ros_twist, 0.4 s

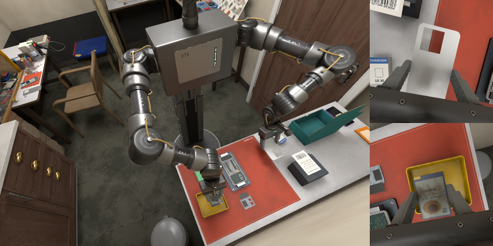R 591 -130 69, 32 -1 -95, -4 -100 0, 57. L 470 245 104, 32 0 -95, 1 -100 0, 75. Base. Camera 744 -252 940, -57 13 -81, 35 93 -9

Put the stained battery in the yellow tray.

right_twist: {linear: {x: 0.015, y: -0.024, z: 0.001}, angular: {x: 0.00, y: 0.01, z: 0.00}}
right_gripper: {position: 0.046}
left_twist: {linear: {x: 0.000, y: 0.000, z: 0.000}, angular: {x: 0.00, y: 0.00, z: 0.00}}
left_gripper: {position: 0.064}
cmd_vel: {linear: {x: 0.000, y: 0.000}, angular: {z: 0.000}}
